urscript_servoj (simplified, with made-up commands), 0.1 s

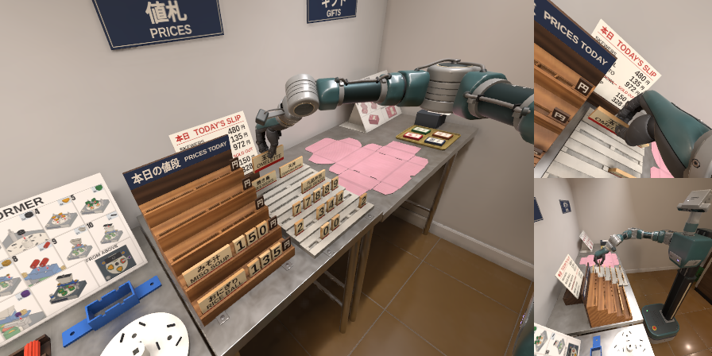R joints 88 38 -87 92 51 -68 61, 674 -98 189, 12 -1 -99, 99 0 12, 3, tips 15 38 124, 24 55 126, 7 56 125, -10 41 57, -21 41 52. Torso joints 696. Base. Camera 152 292 519, 68 -49 -54, -63 -77 -9
servoj([1.5445, 0.6589, -1.5163, 1.6138, 0.8850, -1.1926, 1.0643])
rq_move(247)
set_thumb([0.015, 0.038, 0.124])
set_index([0.024, 0.055, 0.126])
set_middle([0.007, 0.056, 0.125])
set_ring([-0.010, 0.041, 0.057])
set_little([-0.021, 0.041, 0.052])
set_torso([0.696])
set_base([0.000, 0.000, 0.0000])

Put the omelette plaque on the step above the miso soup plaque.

servoj([1.6184, 0.5900, -1.5050, 1.6200, 0.9324, -1.2947, 1.0848])
rq_move(255)
set_thumb([0.017, 0.055, 0.117])
set_index([0.022, 0.046, 0.122])
set_middle([0.006, 0.047, 0.121])
set_ring([-0.010, 0.041, 0.056])
set_torso([0.692])
set_base([0.000, 0.000, -0.0004])
